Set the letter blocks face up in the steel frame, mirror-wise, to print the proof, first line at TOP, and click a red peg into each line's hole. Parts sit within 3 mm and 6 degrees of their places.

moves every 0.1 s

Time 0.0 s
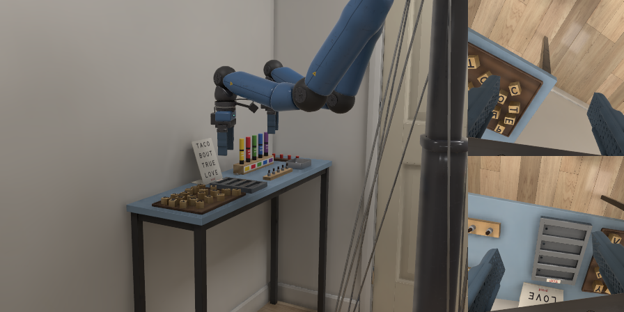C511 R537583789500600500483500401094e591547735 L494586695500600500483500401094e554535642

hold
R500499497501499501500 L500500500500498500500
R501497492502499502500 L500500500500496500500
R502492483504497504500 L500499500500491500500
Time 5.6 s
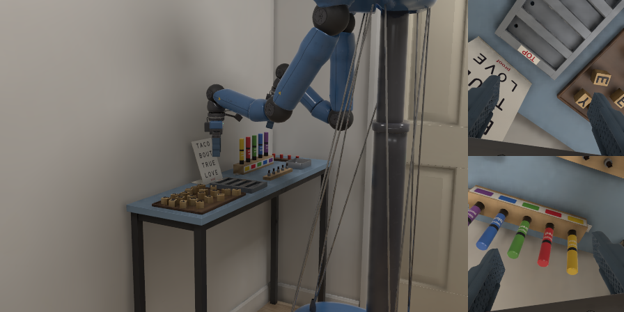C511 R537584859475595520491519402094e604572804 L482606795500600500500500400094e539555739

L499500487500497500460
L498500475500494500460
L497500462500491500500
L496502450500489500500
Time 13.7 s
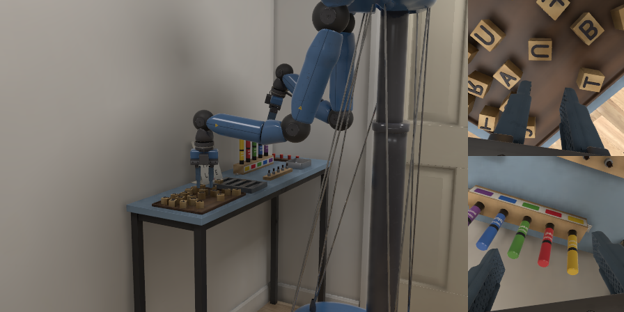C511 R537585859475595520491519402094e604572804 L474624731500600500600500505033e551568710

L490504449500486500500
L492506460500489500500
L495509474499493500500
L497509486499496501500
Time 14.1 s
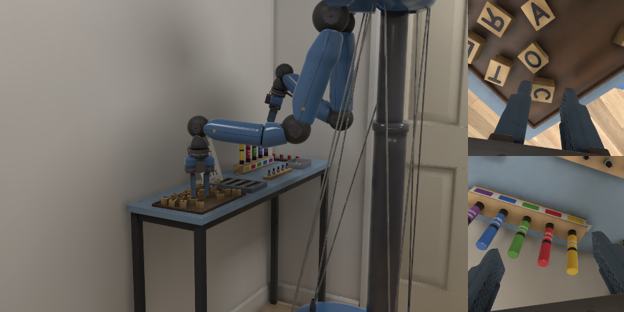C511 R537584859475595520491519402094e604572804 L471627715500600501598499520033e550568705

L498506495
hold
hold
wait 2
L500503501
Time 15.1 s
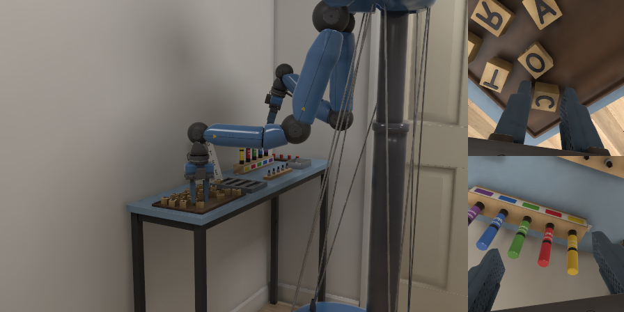C511 R537585859475595520491519402094e604572804 L471632715500600500598500520033e550568705

hold
L500500500500500500500
L500499500500500500467
hold
hold
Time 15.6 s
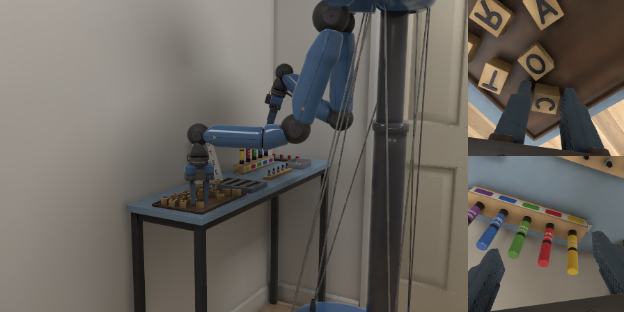C511 R537585859475595520491519402094e604572804 L471633715500600500598500521033e550568705

hold
hold
hold
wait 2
L500490500
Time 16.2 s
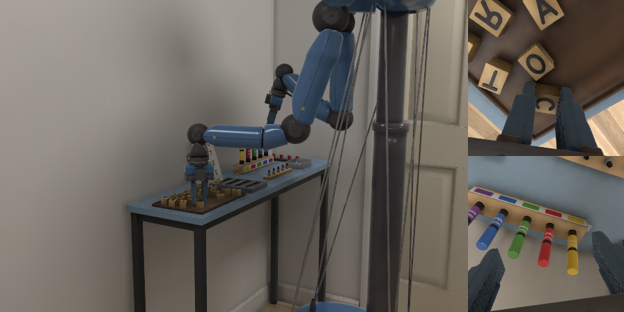C511 R537585859475595520491519402094e604572804 L471633715500600500598500521025e550568705

L500479501
L501477505500502500500
L503480511500503500500
L506484522500506499500
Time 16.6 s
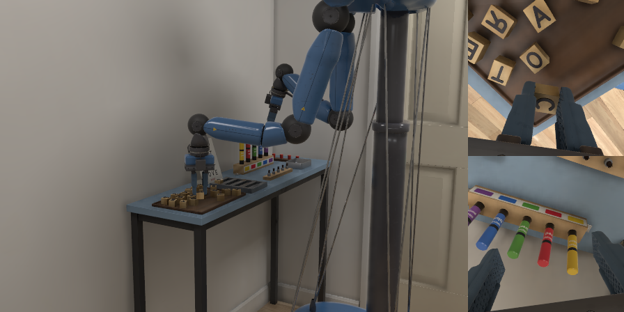C511 R537585859475595520491519402094e604572804 L471624717499600500598501519025e551568706

L508488534500509499500
L509492545500511500500
L511495553500513500500
L512497556500514500500
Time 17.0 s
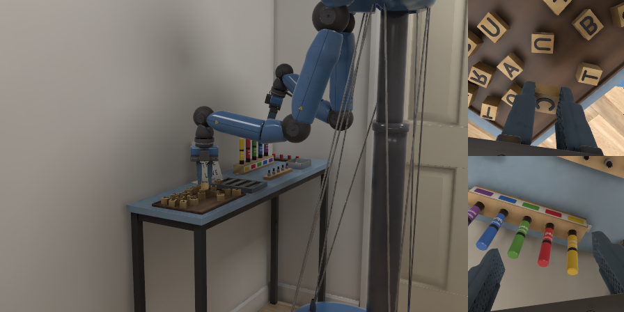C511 R537585859475595520491519402094e604572804 L475620736500600499600500502025e551568711

L513499556501514500500
L513500555501514500500
L512500556501514500500
L512500556501515500500
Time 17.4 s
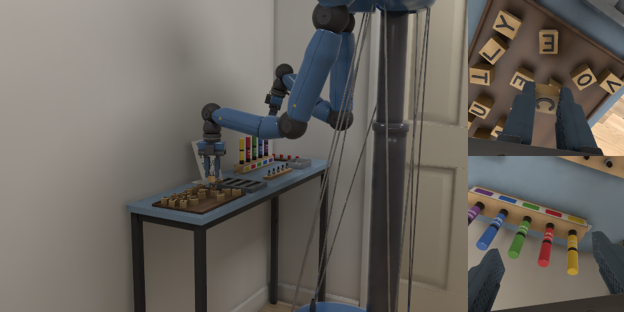C511 R537585859475595520491519402094e604572804 L480620761500600500598500481025e548566719

L513500556500515500500
L513501556500514500500
L512502554501513499500
L510503546501512500500
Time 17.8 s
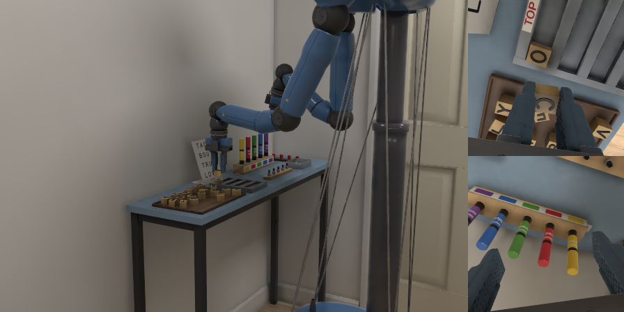C511 R537585859475595520491519402094e604572804 L486621785500600500592500460025e544561731

L508505536501509500500
L505509523501506500500
L502510512500504500500
L501506505
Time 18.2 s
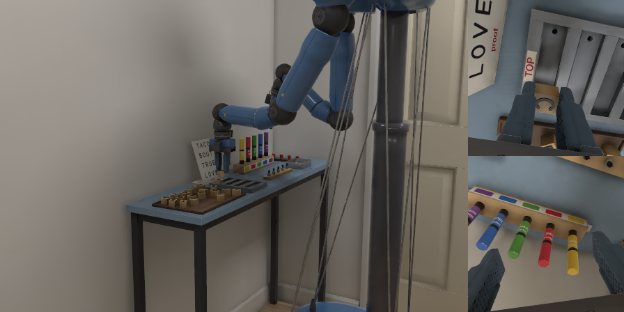C511 R537585859475595520491519402094e604572804 L488624796500600500587500451025e542557739

hold
hold
L500505499
L500510499500499500500
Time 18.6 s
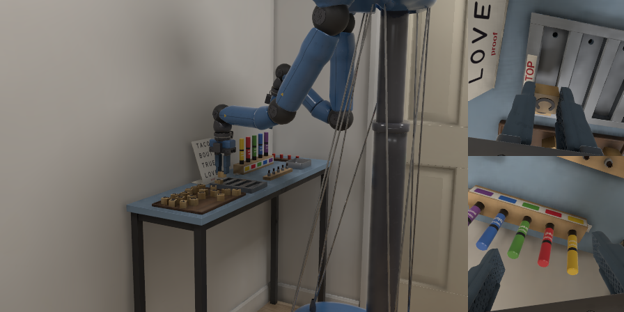C511 R537585859475595520491519402094e604572804 L488626797500600500587500450025e542557739

L500513499
L499513498
L499510498
L500508499501500500510
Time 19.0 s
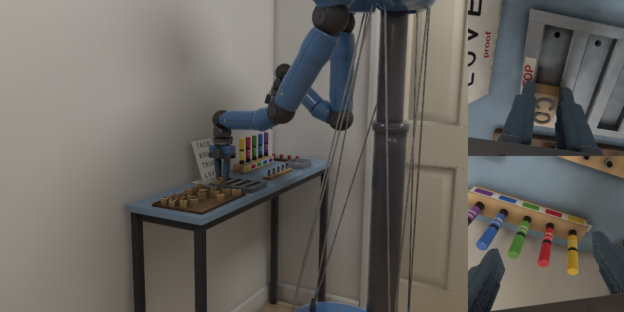C511 R537585859475595520491519402094e604572804 L488631797500600500587500451025e541556739

L500504499500500500508
L500501500
hold
hold
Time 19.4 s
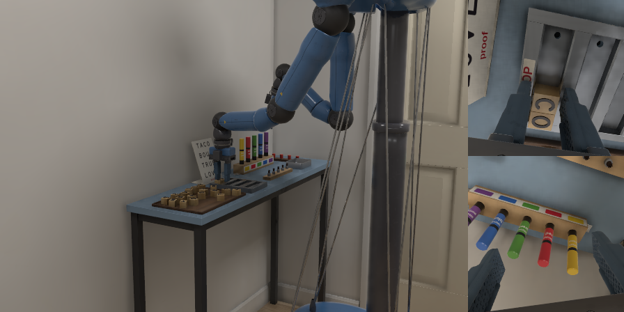C511 R537585859475595520491519402094e604572804 L488632796500600500587500451033e541556740

hold
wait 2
L500492499
L500485499
L498484496
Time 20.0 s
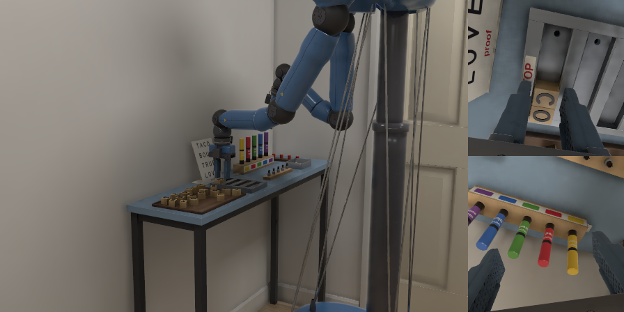C511 R537585859475595520491519402094e604572804 L488630796500600500587500451033e541557739

L496487490500501500500
L492490480
L488493470500501500500
L484495460500502500500
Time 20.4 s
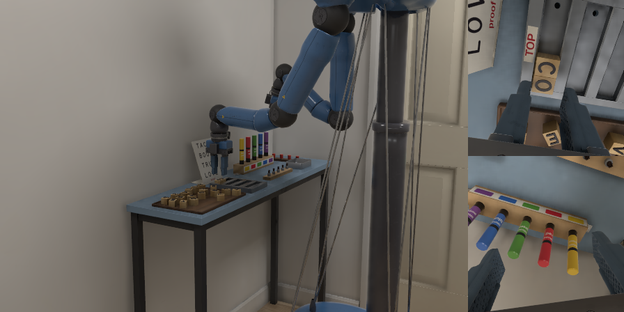C511 R537585859475595520491519402094e604572804 L484624788500600500587500450033e542560733

L481497453500503500500
L480499450500503500500
L480500450500503500500
L480500451
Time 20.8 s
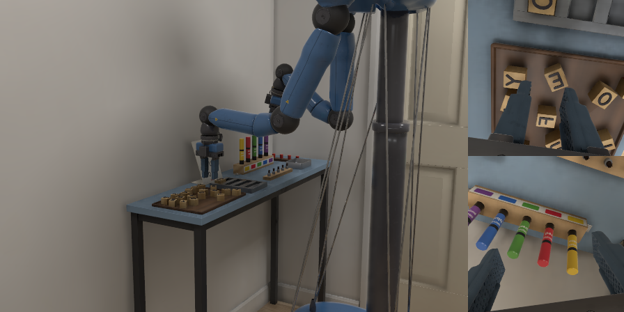C511 R537585859475595520491519402094e604572804 L477624769500600501585500447033e543563723

L480500451499502500500
L480501450499503500500
L481502451499503500500
L484504459500502500500
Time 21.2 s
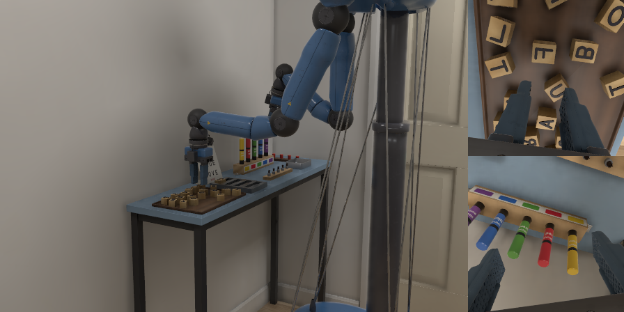C511 R537585859475595520491519402094e604572804 L468624745500600500582500443033e542564715

L487506468
L491508479499501500500
L495509489
L498506496
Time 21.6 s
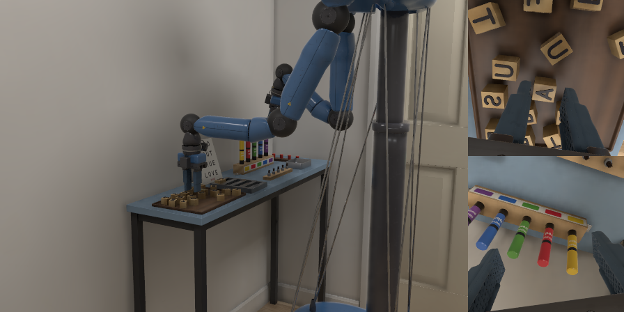C511 R537584859475595520491519402094e604572804 L464628735501600500581499442033e540564712

L500502499500500501500
hold
hold
L500503501500498500500
